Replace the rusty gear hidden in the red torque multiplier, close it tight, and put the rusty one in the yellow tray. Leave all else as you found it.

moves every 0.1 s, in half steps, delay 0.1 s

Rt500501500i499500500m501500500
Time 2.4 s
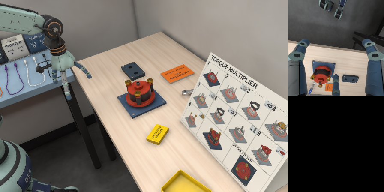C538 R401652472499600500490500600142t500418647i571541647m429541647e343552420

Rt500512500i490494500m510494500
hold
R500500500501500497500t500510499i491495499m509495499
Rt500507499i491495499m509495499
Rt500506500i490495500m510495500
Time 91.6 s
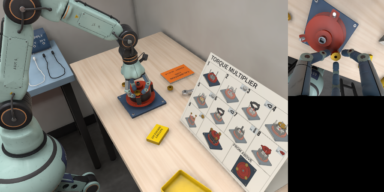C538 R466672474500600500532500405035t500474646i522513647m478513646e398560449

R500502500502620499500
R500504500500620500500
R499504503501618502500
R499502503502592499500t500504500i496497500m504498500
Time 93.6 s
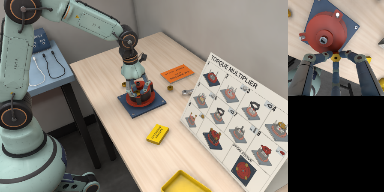C538 R466672474500600500557500418021t500481646i515509646m484509646e399560449

R498498501500382500500
R500498500500382500500
R499498498497380499500
R500498500497380499500
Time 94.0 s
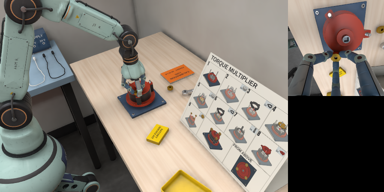C538 R466672475500600500600500493021t500481646i515509646m484509646e399560449

R500498500498382501500
R499498498500382500500
R499498498500382500500
R500498500498382501500
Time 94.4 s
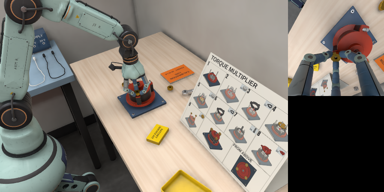C538 R466672475500600500567499574021t500481646i515509646m484509646e398560449

R500498500497380499500
R500498500499382498500
R500496500500380500500
R500496500498380501500
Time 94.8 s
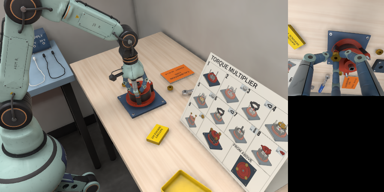C538 R466672475500600500484500599021t500481646i515509646m484509646e398560449

R500496500499382498500
R500496500499382498500
R500496500499380498500
R500498500498380501500
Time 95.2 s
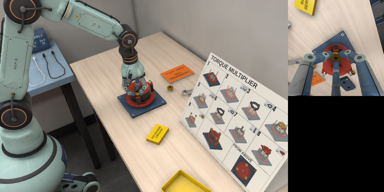C538 R466672474500600500413500550020t500481646i516509646m484509645e398560449

R500490500498410501500
R500476500
R505464511500508500500
R514458534500540500500t500519490i475483483m524488485
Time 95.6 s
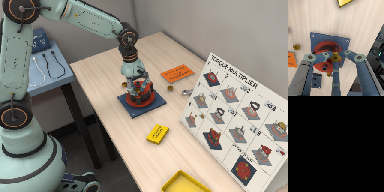C538 R466669475500600500401500489020t500481646i516509646m484509645e397559449

R525466564500564500500t500515493i480486488m519491490
R538484594502584499500t500516492i479486486m520490488
R545504608502594499500t500518491i475485484m522487486
R546518615503596501500t500521489i472484480m524485483
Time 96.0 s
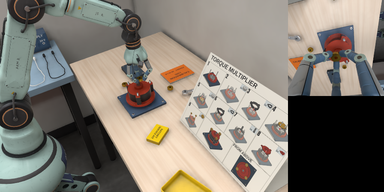C538 R471662488500600500406501534021t500481646i517508647m485510645e401562453

R544534611503596501500i471483479m525484482
R541552606502598499500t500521488
R536572590502598499500m525485483
R527592568503596498500
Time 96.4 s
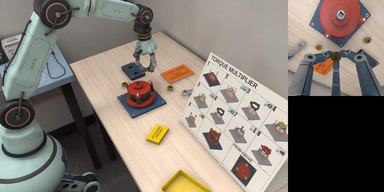C538 R481669512500600499453501588021t500481646i516508647m485509645e414575467

R519596542503582498500
R510580520503562498500
R504560507502540499500
R500536500
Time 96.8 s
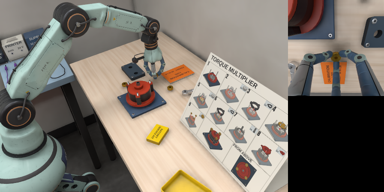C538 R485688523500600500511500599020t500481645i516508647m485510645e422588476

R499518498t500511495i484491492m513492493
Rt500501500i499500500m501500500
Rt500498500i502501500m498501500
Rt500496500i503502500m497502500
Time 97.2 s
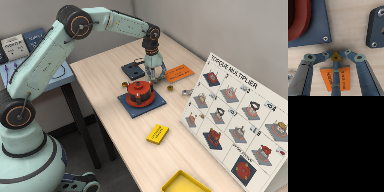C538 R485693523500600500518500598022t500481646i517509647m484510646e423590476

Rt500496499i503501499m497502499
Rm498501500
Rt500499500i504502499m498501500
R500492500t500499501i503502500m498501501
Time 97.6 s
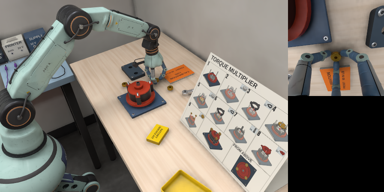C538 R485693523500600500518500598030t500476645i520511647m481512645e423590476

R500478500t500499501i502502500m497501501
R500462500500504500500t500492501i506505501m491504501
R499448498500508500500i506504500
R492432486500522500500t500494500
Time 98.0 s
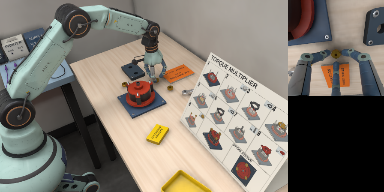C538 R485689523500600500519500598037t500474646i524513646m477514646e422588476

R480420463500540500500t500497500
R467416438500556500500
R454428418501562502500
R448444403501564502500
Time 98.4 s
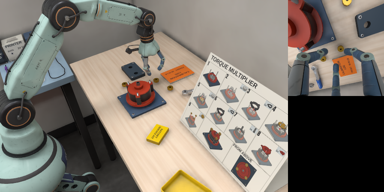C538 R481672515501600500546499589050t500467647i528516646m472516647e415576468

R446458400499562503500
R449478409499556503500
R461504428498546501500
R477528455498532501500
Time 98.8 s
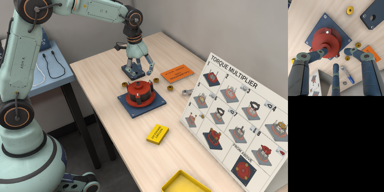C538 R470663494501600501580499560050t500467647i528516646m471516647e401563455

R490546480498518501500
R497548495498508501500
R500534500
R500518500t500505500i496498500m504498500
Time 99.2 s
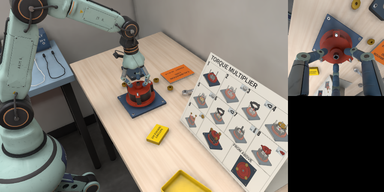C538 R467671488500600500589500545050t500467647i528516646m471516647e401562454

hold
R500502500t500505500i496498500m504498500
Rt500505500i496498500m504497500
Rt500505500i496498500m504497500
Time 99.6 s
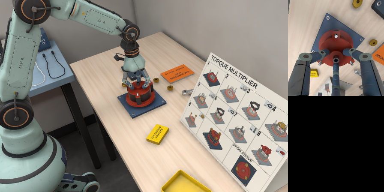C538 R467673488500600500589500545041t500472647i525514646m475515647e402563454

Rt500501500i496498500m504497500
Rt500499500i496498500m505498500
Rt500506498i494497498m507497498
Rt500518493i482490491m519490490
Rt500527487i472484482m529483481
Rt500528486i469482479m531482478
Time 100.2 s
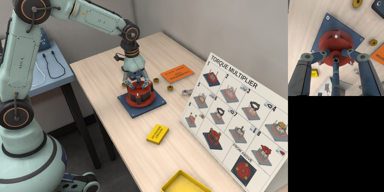C538 R467673488500600500589500545033t500475647i521512646m479512647e402563454

hold
hold
R500486500t500526486
R500474500
R500462500
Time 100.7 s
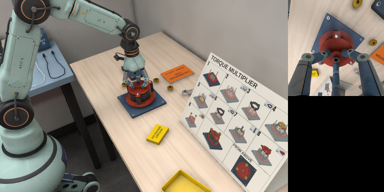C538 R467672488500600500589500545031t500476646i521512646m480512646e402563454

R500450500
R500448496
R496454486
R489470460
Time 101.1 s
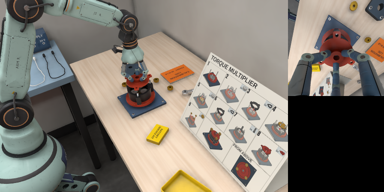C538 R466662488500600500589500546031t500477646i521513646m480512646e398560452

R485486434
R480502409
R478514394
R477524392
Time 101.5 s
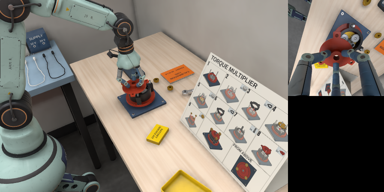C538 R463661472500600500589500545031t500477646i521513646m480512646e392557447

R478534394
R479548400
R482562413
R485580434
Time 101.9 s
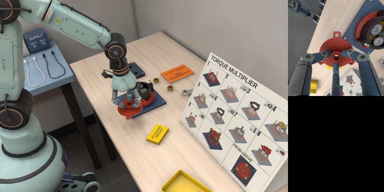C538 R459670449500600501589499545031t500477646i521513646m480512646e389555442

R490588457
R495574480
R498556492
R499534498
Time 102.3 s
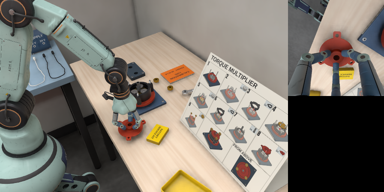C538 R457688441500600500589500545031t500477646i520513646m480512646e398559441

R500522500t500519491i476485486m524486486
R500510500t500507497i491494496m509495496
Rt500499500i501501500m499501500
Rt500497500i503502500m498502500
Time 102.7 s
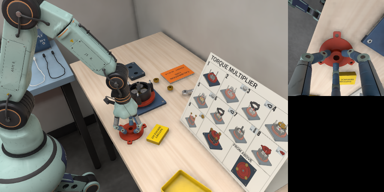C538 R457692441500600500589500545033t500476646i521513646m479512646e402561441

Rt500495500i504502500m496502500
Rt500492500i507503500m493504500
Rt500494500i505502500
Rm497502500
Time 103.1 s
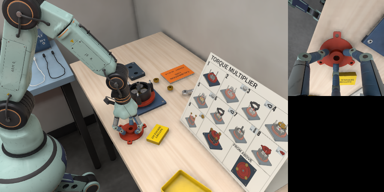C538 R457692441500600500589500545046t500469646i527516646m473515646e403561441

R500498500t500494500i505503500m495503500
R500486500t500483500i515509500m485508500
R500472500t500472500i524514500m476514500
R498460501t500475500i523513500m478513500
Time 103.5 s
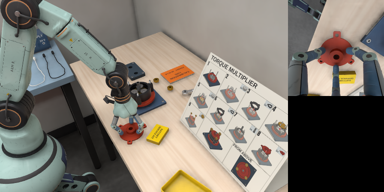C538 R457690441500600500589500545070t500456647i536521647m463521647e402560441

R499452503t500485500
R504446510
R505440520i502501500
R509440537
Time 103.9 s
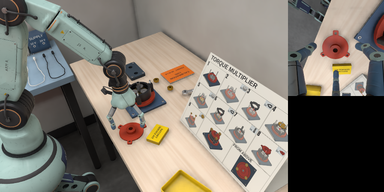C538 R457679443501600500589499545111t500436647i555532646m446532647e394557441

R512444554
R514454564
R515462571
R515470575
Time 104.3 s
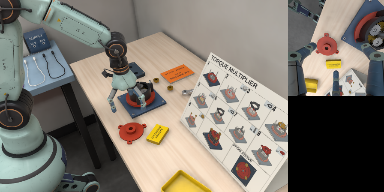C538 R460667455500600499589500545112t500436647i555532647m445532647e389555442

R517476578
R518482580
R518488580
R516492577
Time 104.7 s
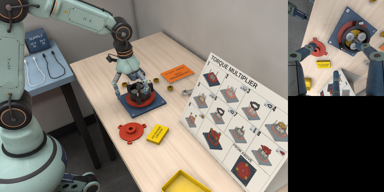C538 R463662472500600499589500545112t500436647i555532647m445532647e391557446

R515498571
R512506558
R510514543
R506516525
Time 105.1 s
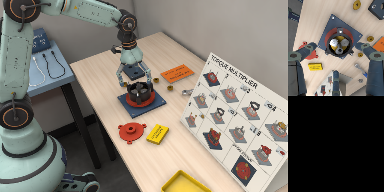C538 R466663486500600499589500545112t500436647i555532647m445532647e397560451

R502514508
R501508502
hold
hold
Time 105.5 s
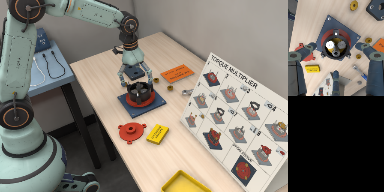C538 R467665489500600500589500545112t500436647i555532647m445532647e399561453

hold
R499514498
R499532498
R500550500
R500562500
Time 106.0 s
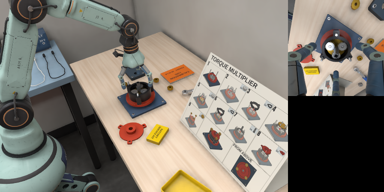C538 R467670488500600500589500545112t500436647i555532647m445532647e400562453

R500562500
R500554500502500499500
R500538500
R497524499
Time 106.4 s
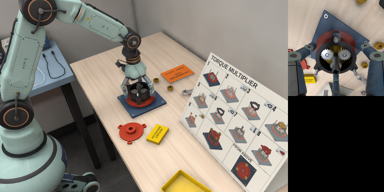C538 R467682488500600500589500545112t500436647i555532647m445532647e405565456

R498510501
hold
hold
R502500499t500507500i496497500m504498500
hold
